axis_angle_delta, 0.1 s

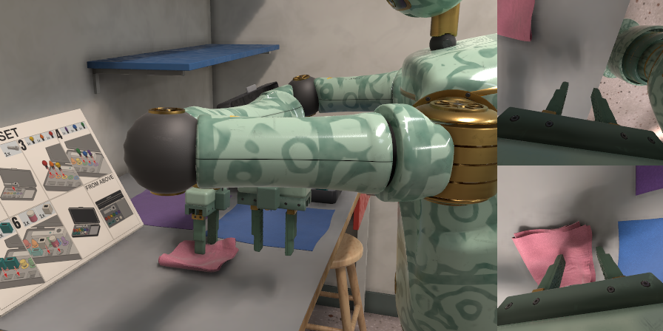R 541 -78 17, 1 8 -100, 0 -100 -8, 56. L 355 73 101, 0 1 -100, -100 0 0, 42. Base. Camera 135 863 469, 30 -91 -27, -95 -31 -1

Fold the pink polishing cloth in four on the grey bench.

right position: 0.0 0.1 -0.4; rotation: 0.56 -0.83 0.00 0.1; gripper: 5.2
left position: 0.0 0.0 0.0; rotation: -0.16 0.18 0.97 0.2
base: 0.0 0.0 0.0
